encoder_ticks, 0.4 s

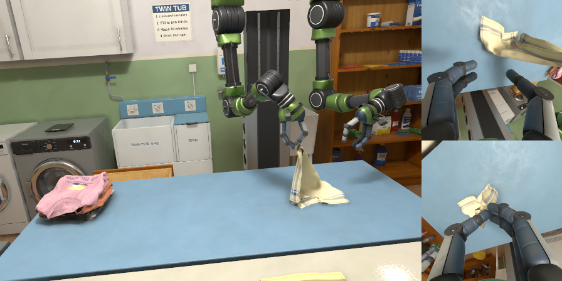R joints -13 2 118 33 -88 133, 483 -61 1094, 9 5 -100, -38 -92 -8, 0, tips 0 -9 143, 12 1 146, -12 2 146. L joints 23 -4 109 72 -109 106, 421 193 1063, 0 -48 -88, 22 -86 47, 51, tips 0 34 145, 12 -33 146, -12 -33 146. Torso joints 808. Base. Camera 1482 -430 1458, -95 7 -31, 9 99 -6
1896,2066,3391,2420,1049,3561,0,0,-9,143,12,1,146,-12,2,146,2314,2003,3290,2864,811,3253,51,0,34,145,12,-33,146,-12,-33,146,808,0,0,2048

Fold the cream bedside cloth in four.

1942,1987,3389,2440,1092,3498,0,0,12,131,12,-17,135,-12,-18,135,2314,2003,3290,2863,811,3253,51,0,35,145,12,-33,147,-12,-33,146,808,0,0,2048
